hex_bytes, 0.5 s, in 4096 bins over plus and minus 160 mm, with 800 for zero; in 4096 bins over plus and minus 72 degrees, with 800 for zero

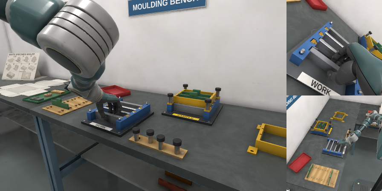R -161 308 688, 7 99 15, 48 -16 86, 17, tips 16 29 124, 22 62 125, 5 62 125, -12 62 122, -27 62 109. Base. Camera 347, -1 30 95, 100 3 0

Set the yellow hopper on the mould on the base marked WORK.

7128335287FF8137A4B827EF7F07FC8048188008008198008008198007FB82E800800800800
